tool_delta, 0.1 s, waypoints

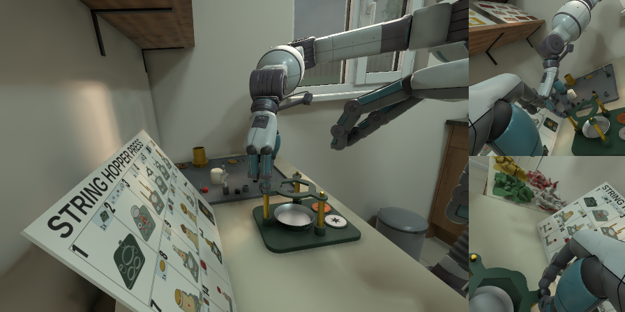R 57 218 458, -1 100 1, -42 0 -91, 1, tips 18 44 152, 30 73 155, 9 56 79. L 199 110 251, -27 90 35, 54 45 -71, 119, tips 21 14 152, 30 -130 154, 6 -130 154. Base. Camera 344, -2 30 95, 100 7 0

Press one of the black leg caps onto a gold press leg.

R499499510500501501499t509526490i499474489m500499500 L499499500499500500500t500500500i500500500m500500500 B500500500
